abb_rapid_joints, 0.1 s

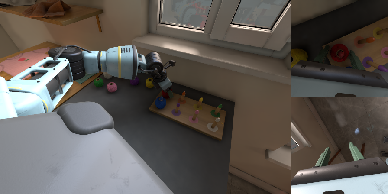R joints 88 84 -121 132 -2 -47 5, 312 -376 655, 48 0 -87, -87 1 -48, 60. L joints 102 57 -83 92 -107 57 18, 616 333 797, 40 -16 -90, -34 -94 1, 64. Torso joints 362. Base. Head 46 46. Camera 186 58 1264, 49 50 -72, 72 -70 0
T_ROB_R: MoveAbsJ [88.1,84.1,-120.7,131.8,-2.4,-46.7,5.3], vmax, fine, tool0;
T_ROB_R: g_MoveTo 60.4;
T_ROB_L: MoveAbsJ [101.9,57.4,-82.9,92.4,-107.0,57.2,17.5], vmax, fine, tool0;
T_ROB_L: g_MoveTo 64.1;
Set_torso [362.0];
Set_base [0.0,0.0,0.0];
Set_head [45.8,45.8];

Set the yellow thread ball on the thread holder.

T_ROB_L: MoveAbsJ [102.7,57.7,-82.4,93.0,-106.6,58.3,17.5], vmax, fine, tool0;
Set_base [0.0,0.1,0.0];
